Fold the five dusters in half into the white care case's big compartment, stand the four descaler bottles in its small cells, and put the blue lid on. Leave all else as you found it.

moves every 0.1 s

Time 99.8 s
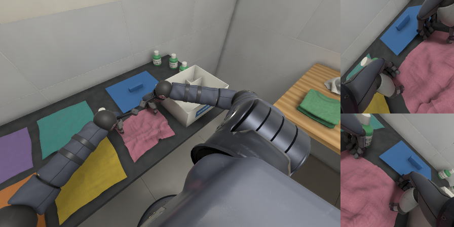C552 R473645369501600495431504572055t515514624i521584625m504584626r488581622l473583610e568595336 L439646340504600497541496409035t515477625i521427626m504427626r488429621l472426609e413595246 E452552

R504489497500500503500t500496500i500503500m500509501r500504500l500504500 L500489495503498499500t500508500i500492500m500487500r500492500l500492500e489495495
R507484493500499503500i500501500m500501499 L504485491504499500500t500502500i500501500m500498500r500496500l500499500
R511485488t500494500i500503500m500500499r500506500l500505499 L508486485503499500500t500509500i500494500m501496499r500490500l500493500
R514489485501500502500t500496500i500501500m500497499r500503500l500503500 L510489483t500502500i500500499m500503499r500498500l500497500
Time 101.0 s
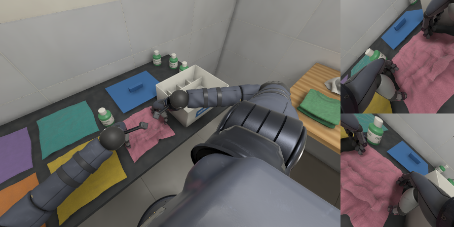C552 R486644355498600497430500572069t515505624i521589625m504589625r488590622l472591608e584582332 L449644325503600501543500409070t515496625i521411625m504411625r487410622l472409609e408599238 E452552

R500509500 L500509500
L500503500l500501500
R500500500 Ll500500501
L500500500
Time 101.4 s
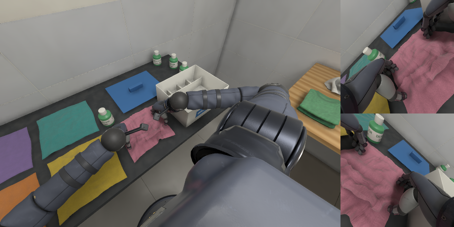C552 R486646355498600497430500572069t515505624i521589625m504589625r488590622l472591608e584583332 L449646325503600501543500409070t515496625i521411625m504411625r487410622l472409608e409600237 E452552

hold
R500502500501500500500 L500503500
R500505499502500501500 L500506500501500501500
R500507499 L500507499
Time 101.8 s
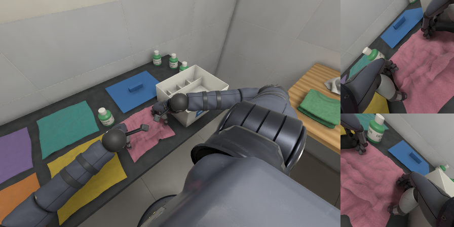C552 R486646355497600499430498572069t514505624i521589625m504589625r488590622l472591608e584584331 L449646326502600502542501409070t514496625i521411625m503411625r487410622l473410609e409600237 E452552

R501506499500500501500
R501505500 Lt501500500m501500500
L500505500
R500504501t502499501m500499500
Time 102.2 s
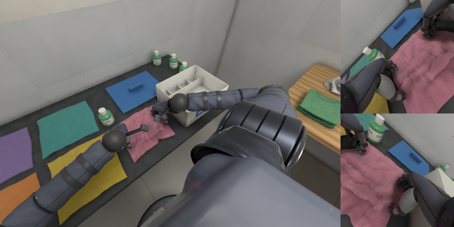C552 R486646355496600499430498572069t514505624i521589625m504590625r488590622l472591608e584584331 L449646326502600502543501410070t515496625i521411625m504410625r487410622l473410609e409600238 E452552

Rt502499501
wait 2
Rt502499500
Lt501500500
R501504500i500499500m500498500r500499500l500498500 L500504500t501499500i500502500m500502501r500502500l500501500
Rt501500500m500499500r500494500l500494501 Lt501498500m500501500r500506500l500504500
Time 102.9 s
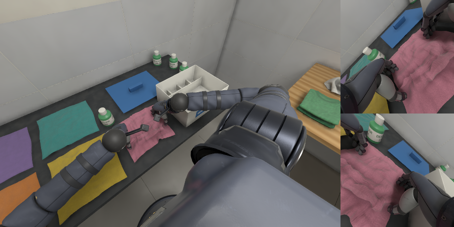C552 R486646355497600499430499572069t515505625i521589625m504589625r488590622l473591609e584584331 L449646326502600502543501410070t515496624i521411625m504411625r487410622l473411609e409600238 E452552

R501503499t501505500i500497500m500498500 Lt501493500i500504500m500502500r500506500l500504500
Rt501510500i500495500m500497500r500495500 L500503499t501488500i500505500m500503500r500505500l499501499
R500503500t501512500i500494500m500496500r500497500l500498500 Lt501486500i500506500m500504500l499499498
Rt501512500i500494500m500495500r500497500l500498500 Lt501487500i500505500m500506500r500503500l499499498
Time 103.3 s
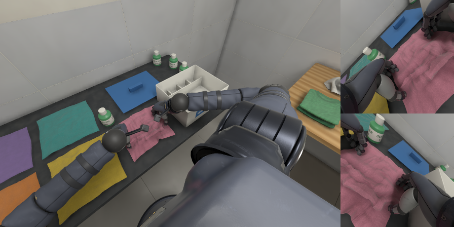C552 R486646355497600499430499572063t514507624i521584625m504587625r488583622l472585609e584584331 L449646326502600502542501409062t515492624i521417625m504412625r488417622l473417611e409600238 E452552

Rt501512500i500495500m500495500r500497500l500497500 Li500504500m500506500r500504500l499501498
Rt501510500r500497500l500497500 L499504501t501492500m500505500r500505500l500503499
Rt501507500i500499500m500497500r500496500l500496500 Lt501495500r500504500l500504500
Rt501506500 Lt501496500r500503500
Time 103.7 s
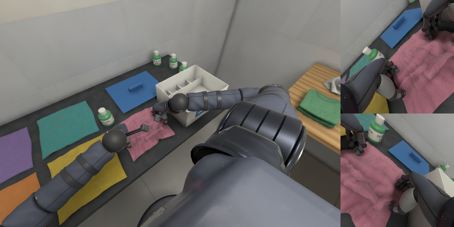C552 R486646355497600499430499572057t514509625i521580625m504583625r488580622l472582609e584584332 L449646326502600502542501409055t515489625i521421625m504416625r488421622l473419609e409600238 E452552

Rt501504500i500501500 Lt501497500r500502500
R499504502501500501500i500502500r500499500 Li500499500
hold
R500503501t501510500i500499500m500499500 Lt501492500i500502500m500503500
Rt501514499i500495499m500498499 Lt501488499i500505500m500504500
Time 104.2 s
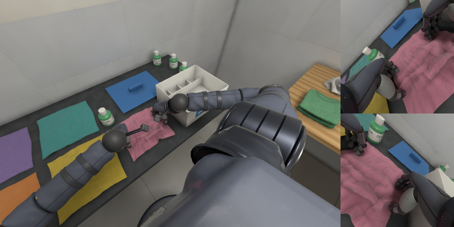C552 R486646355496600499430498571058t514508625i521581625m504581625r488577622l472580609e584584331 L449646326502600502542501409056t515490625i521420625m504417625r488423622l473421609e409600238 E452552

Rt501514499i500495500 Lt501487499
Rt501515499i500496500m500497500r500498500l500498500 Lt501487499i500504500m500505500r500502500l500502500
Rt501502500i500503501m500501501r500503500l500503500 Lt501491499m500505500r500504500l500504500
Rt501501500i500504500m500501501r500504500 Lt500495500r500504500l500504500
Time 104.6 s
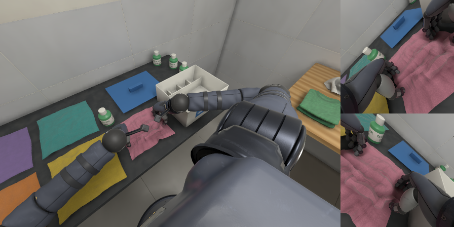C552 R486646355496600499430498571049t514513624i521576625m504579625r488577622l472579609e584584331 L449646326502600502542501409045t515483624i521426625m504419625r488424622l473422609e409600238 E452552

R499501501500500500500 L499501501t500495500i500501500m500505500r500504500l500504500
Li500502500
Lt500495500m500504500r500503500l500503500
R500501500t501502500m500501500 L500501500t500495499i500503499m500504499r500503500l500503500
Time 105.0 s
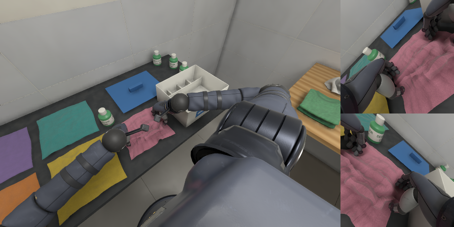C552 R486646354496600499430498571053t515512624i521580625m504580625r488581622l472582609e585584331 L449646326502600502542501409039t515480624i521428625m504424625r488429622l473427609e409600237 E452552

Lt500495499m500504500r500503500l500503500
Rt501502500 Lt500497499i500502500
Lt500499500l500502500
Rt501503500 Lr500501500
Rm500501500 L500502500r500502500
R500503501499500499500 L500503500m500502500l500501500
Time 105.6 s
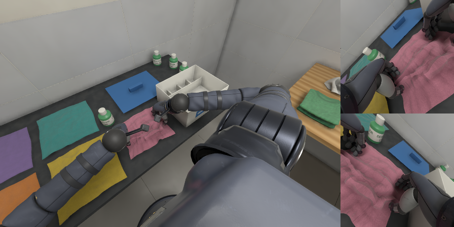C552 R486646354496600499430498571053t515513624i521580625m504580625r488581622l472582609e585584331 L449646326502600502542501409033t515477624i521430625m504427625r488433622l472431609e409600237 E452552

Ri500499500m500499500r500494500l500494500 L500504500t500498500i500501500l500501500
Rt501507500i500497500m500498500
Rt501511499i500495500m500497500 Lm500502500l500501500
R500503500t501513499i500494500 Lr500501500
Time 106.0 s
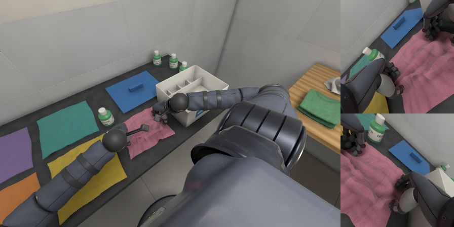C552 R486646355497600498430499571049t515515624i521578625m504580625r488575622l472577609e584584332 L449646326502600502542501409032t515476624i521431625m504427625r488434622l472432609e409600238 E452552

Rt501512499m500496500r500498500l500499500 Lt500499500l500501500
Rt500510499i500495500m500494500r500496500l500497500
R500503500t500508499i500496500m500493500r500496500l500496500
Rt500504499r500496500l500496500 Lt501500500
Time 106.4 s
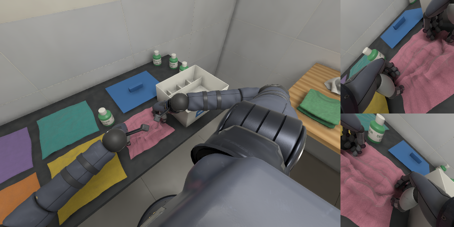C552 R486646355497600499430499571033t516527623i521572625m504578625r488572622l472574609e584584331 L449646326502600502542501409032t515477624i521431625m504427625r488435622l472433609e409600238 E452552

Rt499500500m500493499r500496500l500496500
Rt500498501m500493500r500496500l500496500 Li500499500
Rt500497501m500494500
Rt500496501
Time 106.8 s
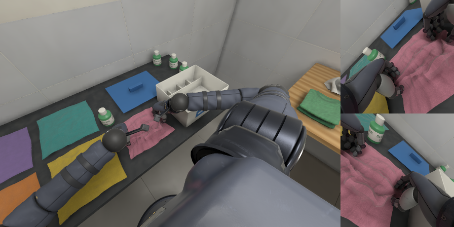C552 R486646355497600499430498571031t516527624i521570625m504576626r488567622l472569609e584584331 L449646326502600502542501409033t515477624i521430625m504428625r488435622l472433609e409600238 E452552

R501504499500500500500r500499500l500499500 L500503499500500500500
R502504499501500501500t500499500m500495499r500499500 L500504499t500499500i500501500
R502504498t500504499i500497499m500494499 L500504499501500500500t501494500i500503500m500503500
Rt500508499i500495499m500495499r500499500l501499500 Lt501490498i500505499m501504499
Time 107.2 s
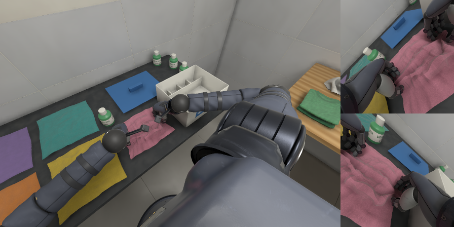C552 R486646355495600500430497571027t515528623i521569625m504571625r488567622l472569609e585584331 L449646326502600503542502409030t515476624i521432625m504429625r488435622l472433609e409600237 E452552

Rt500507499i500495499 Lt501489498i500505499m501505499
R500503501m500497500r500498500l500499500 Lt501489498i500505499m500504499r500501500l500502500
Ri500498500m500498500r500497500l500498500 L499503501
Rt500502500i500500501l500498500 Lt501494499m500503500r500502500l500502500
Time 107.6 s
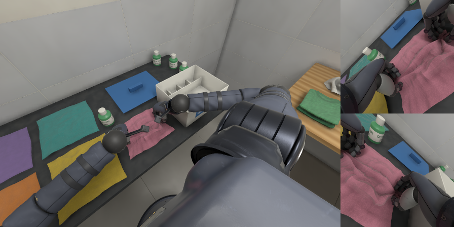C552 R486646354496600500430497571022t515529623i521565624m504567625r488565622l472567610e585584331 L449646326502600503542502409016t515466622i521438624m504432624r488436622l472434609e409601237 E452552

Rt500501500l500498500 Lt501496499i500502500m500503500r500503500l500502500
Rr500498500l500498500 L499502500t500498500l500502500
Rt500500501i500501500 Lt500501500i500500501r500502500l500502500
Rt500499501m500500501 Lt500504502i500499501r500502500l500502500
Rr500499500l500499500 L500504499502500501500
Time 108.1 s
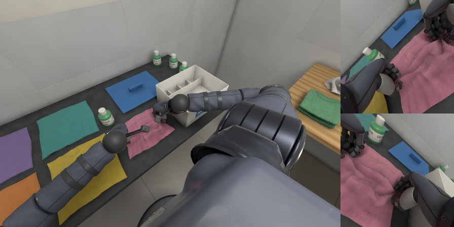C552 R486646354496600500430497571023t515529624i521565625m504567625r488563622l472565609e585584331 L449646326502600504542503409014t516465622i521438625m504434624r488439622l472437609e409601237 E452552

Rt500501500m500499500r500499500 L500505499504500502500l500502500
Rt500506499i500497500m500497500r500498500l500499500 L500505498503500502500t500497499i500503499m500503500r500502500
Rt501510498i500495499m500496499 Lt500495499i500504499m500504500
R500503501t501510497i500494499l500499500 Li500504499
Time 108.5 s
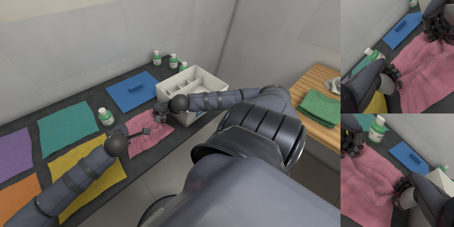C552 R486646355496600500430497571020t515530624i521564625m504565625r488561622l472564609e585584331 L450647326500600508542507410010t515463622i521440624m504437624r488441622l472439609e409602236 E452552

Rt501511497m500497499r500499500l500498500 Lt501496499l500501500
Ri500497499r500498500 Lt501495499i500503500m500502500r500501500l500502500
Rm500498500 Lt501496499
R500502501499500500500l500499500 Lr500502500
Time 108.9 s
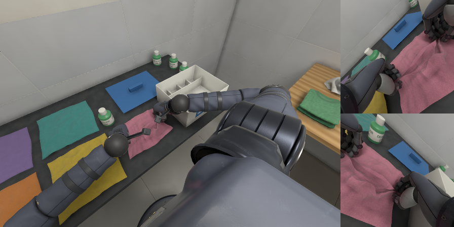C552 R486647355496600500430497571010t516537622i521560624m504563624r488560622l472562609e585584331 L450647326500600508542507410008t515463622i521441625m504438625r488442622l472440609e409602236 E452552

Ri500499500 Lt500498500l501501500
Rm500498500 Lt500501501i500500499
R500503500500500500500 Lt500502501i500499500r500501500l500501500
R500503500501500501500i500499500 Lt500501500i500500501
